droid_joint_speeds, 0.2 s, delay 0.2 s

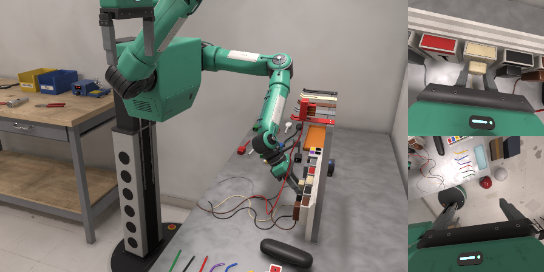R joints 140 -7 92 86 40 97 98, 399 -587 1418, 0 0 -100, 0 -100 0, 110. L joints 90 1 -124 86 47 -65 115, 664 -45 883, 64 9 -76, 13 -99 0, 34. Torso joints 704. Base. Camera 886 -1160 1535, -45 81 -38, 88 48 -1

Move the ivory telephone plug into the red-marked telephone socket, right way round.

[-0.02, -0.01, 0.01, -0.01, 0.01, 0.00, 0.02, 0.00, 0.02, 0.13, -0.03, 0.29, -0.11, -0.09, 0.16, 1.00, 0.002, -0.002, 0.000, 0.00]
